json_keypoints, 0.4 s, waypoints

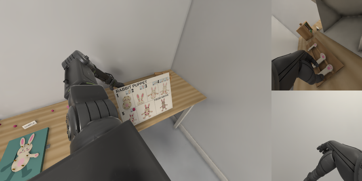R 541 -278 547, 75 63 -21, 65 -76 5, 81, tips 13 -10 103, 18 89 104, 3 90 105, -11 90 102, -24 88 86. L 317 617 45, -1 -5 -100, -99 11 0, 14, tips 13 -21 104, 13 -58 106, 5 -36 62, -8 -34 55, -18 -33 50. Base. Head 56 46. Camera 97 68 669, 39 58 -72, 83 -56 0
{"right": {"points": [450.8, -353.9, 572.7, 508.0, -240.3, 544.9, 573.4, -316.6, 550.1], "thumb": [12.5, -10.4, 103.3], "index": [17.8, 89.0, 104.3], "middle": [3.3, 89.6, 105.3], "ring": [-10.6, 89.9, 102.2], "little": [-23.7, 87.9, 85.8]}, "left": {"points": [318.2, 623.2, 165.1, 300.7, 618.6, 45.3, 334.2, 614.8, 45.3], "thumb": [12.6, -20.7, 104.5], "index": [12.9, -57.8, 105.6], "middle": [5.4, -36.3, 62.1], "ring": [-8.1, -34.1, 55.5], "little": [-17.9, -32.9, 50.0]}, "base": [0.0, 0.0, 0.000], "head": [0.978, 0.804]}

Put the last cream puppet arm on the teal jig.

{"right": {"points": [450.6, -353.7, 572.8, 507.8, -240.2, 545.1, 573.2, -316.4, 550.1]}, "left": {"points": [318.6, 622.2, 137.3, 301.2, 617.6, 17.5, 334.5, 613.8, 17.5], "thumb": [12.6, -20.8, 104.5], "index": [12.8, -58.3, 105.5], "middle": [5.3, -36.4, 62.2], "ring": [-8.1, -34.0, 55.6], "little": [-17.7, -32.9, 50.1]}, "base": [-0.1, 0.0, 0.000], "head": [0.976, 0.804]}
